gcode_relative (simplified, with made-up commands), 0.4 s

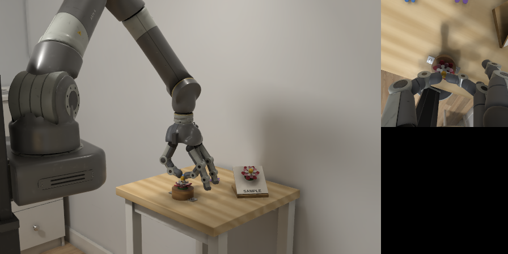R 526 153 66, 0 1 -100, 47 -88 -1, 6, tips 0 -17 158, 30 95 176, 0 12 160, -30 94 176. Base. Camera -236 -923 500, 58 79 -20, 81 -59 0

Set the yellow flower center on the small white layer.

G91 G1 X-0.1 Y0.2 Z-5.0 A0.0 B0.0 C0.0 S0.0
